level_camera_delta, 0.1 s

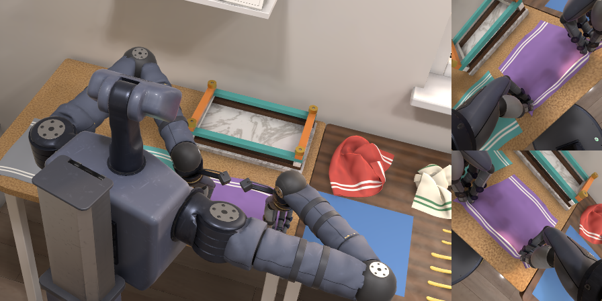R 215 1328 1101, -9 94 -32, 6 33 94, 0, tips 14 41 125, 22 51 126, 4 51 126, -13 47 122, -27 49 109. L 36 1328 1154, -10 94 -33, -46 -34 -82, 0, tips 15 -41 125, 21 -52 126, 5 -51 126, -12 -47 122, -28 -49 109. Base. Camera 2144, 5 69 72, 100 -8 0

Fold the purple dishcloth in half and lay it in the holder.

R498501494497500501500t504532485i497482492m501491496r500500500l500500500 L498501494497500501500t504469485i499519492m500509496r500501500l500500500 B500500500
